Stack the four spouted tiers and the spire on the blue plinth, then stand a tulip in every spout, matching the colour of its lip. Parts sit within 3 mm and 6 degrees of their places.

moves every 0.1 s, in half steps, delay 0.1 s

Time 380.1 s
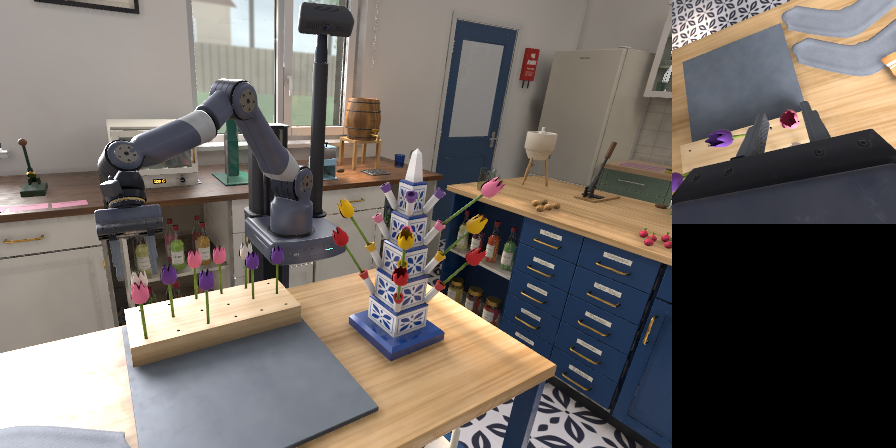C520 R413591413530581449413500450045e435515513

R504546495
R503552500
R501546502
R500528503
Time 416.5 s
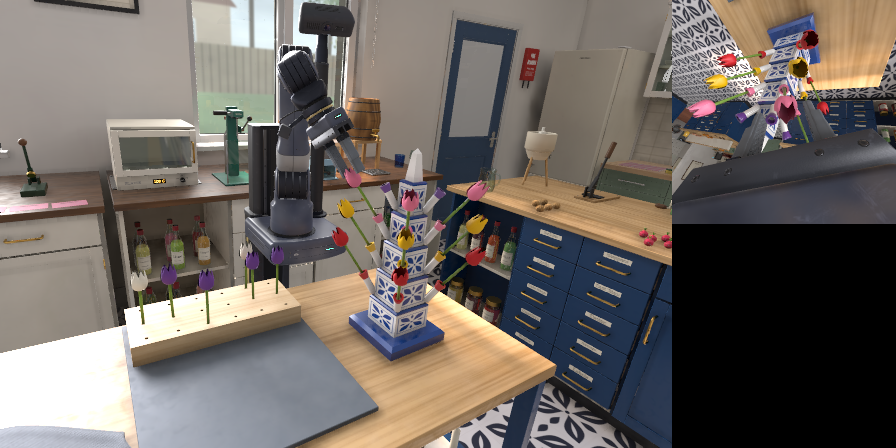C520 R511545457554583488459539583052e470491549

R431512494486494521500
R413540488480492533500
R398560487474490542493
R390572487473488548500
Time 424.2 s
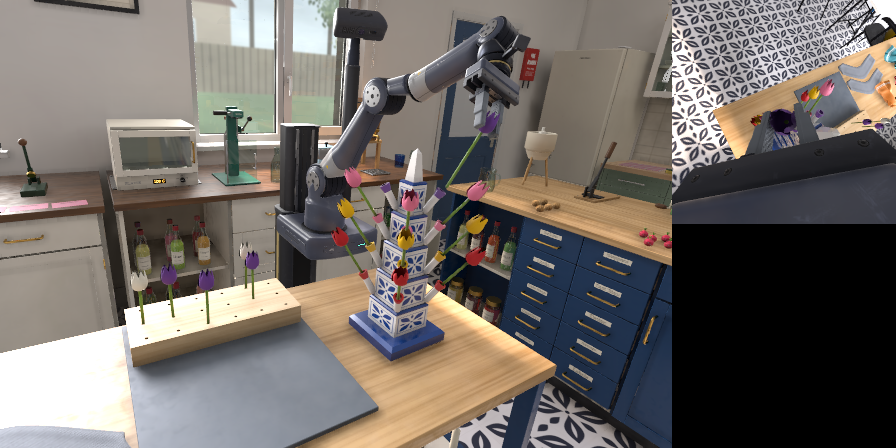C520 R573519445480576438414456474029e533508539

hold
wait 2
R497498502
R495496504
hold
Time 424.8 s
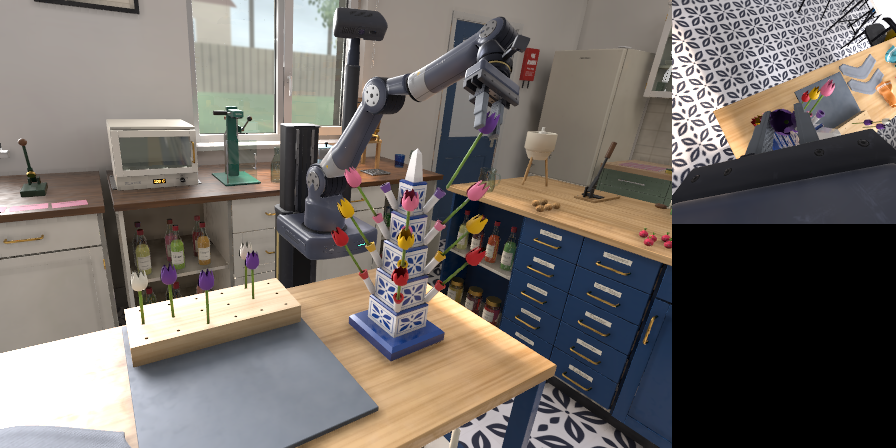C520 R573519445481576437414457474029e533508540

hold
hold
R495504506501500502500
R490512510503502500500
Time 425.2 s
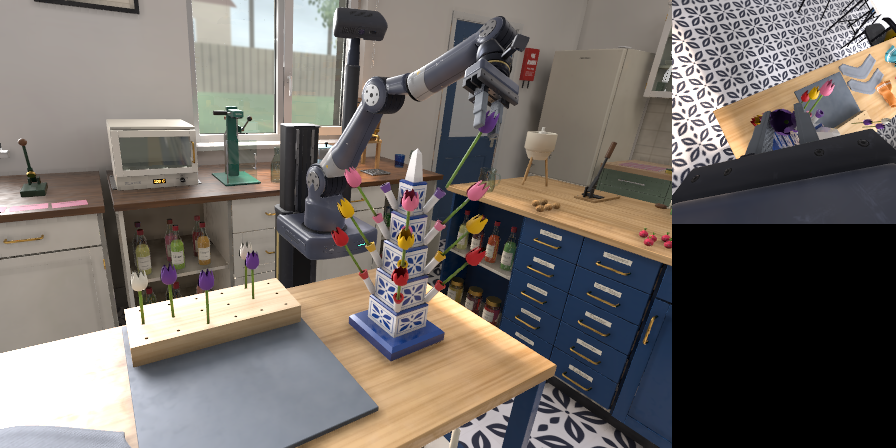C520 R573519445481576438414457474029e533508540

R485520506503502500500
R481528502504502502500
R482534493511504504500
R486536488515506506500
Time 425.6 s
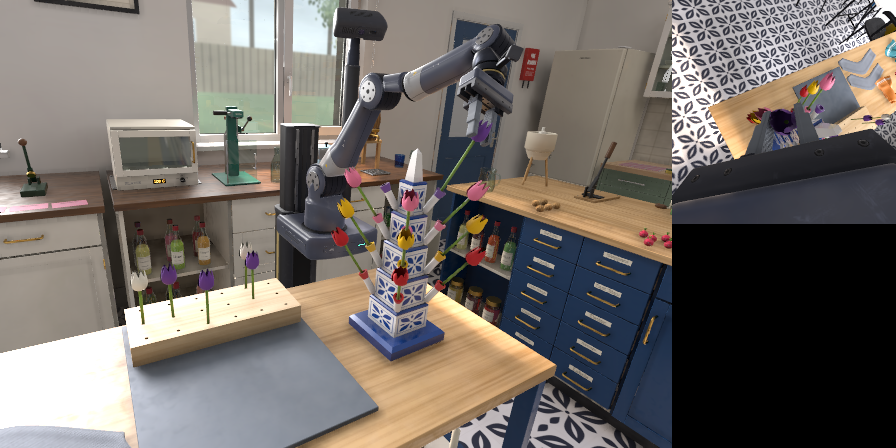C520 R570524446478577440414456474029e530506542

R488536487513508508500
R487530490510506507500
R488522494508504507500
R490514497505504504500
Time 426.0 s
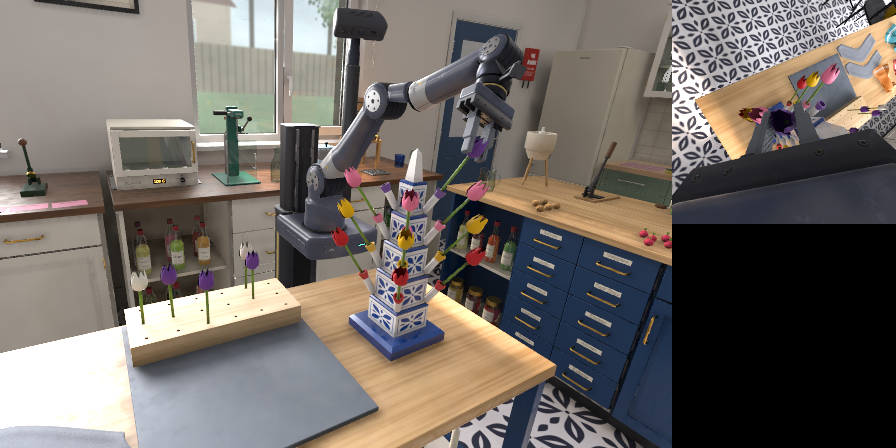C520 R568532443471581449415454474029e534511535

R496506501
hold
hold
hold
R496498501500500500523
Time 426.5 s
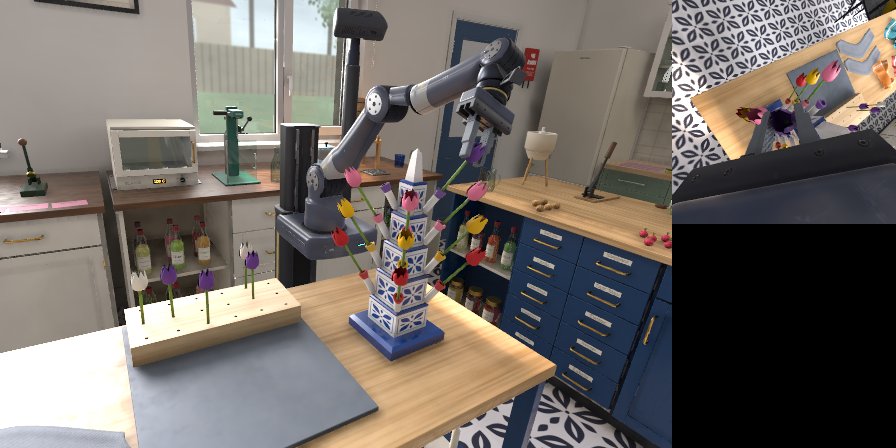C520 R568533442470582451415453474029e535513533

hold
hold
hold
hold
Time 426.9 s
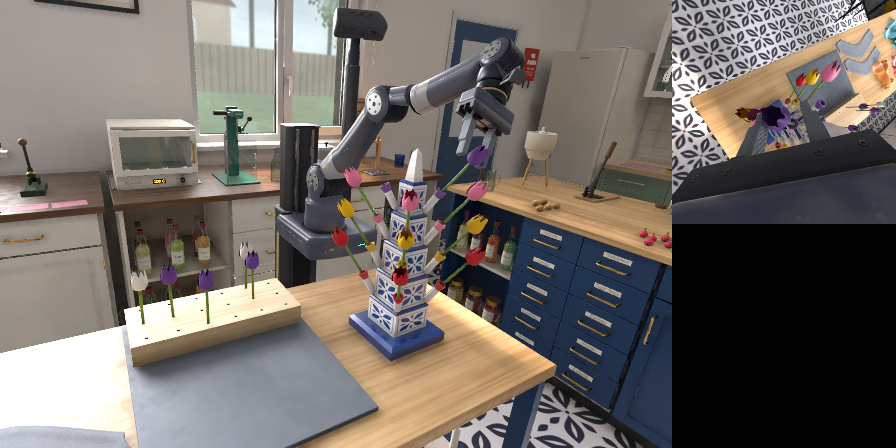C520 R568533442470582451415453474050e535513533

hold
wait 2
R503486518
R508472534
R509464546
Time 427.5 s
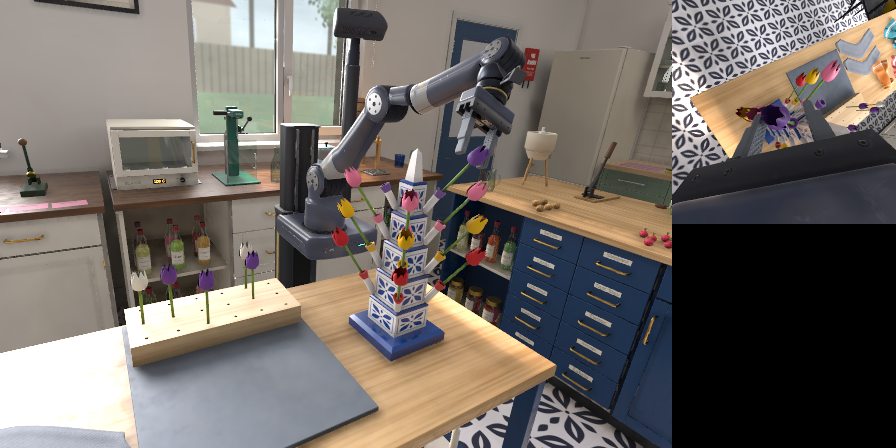C520 R568533443470582451415453474052e535513534

R503466548502498499500
R485482546502496496500
R461502544501494492500
R434522542502492486500
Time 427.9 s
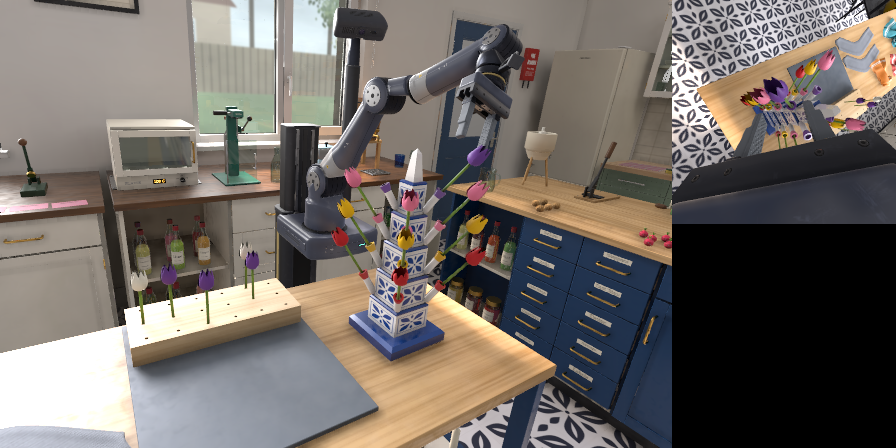C520 R569527453472582451415454473052e532506542

R417536540502490483493
R405544536503486480500
R401546534504484479500
R401554534504484479500
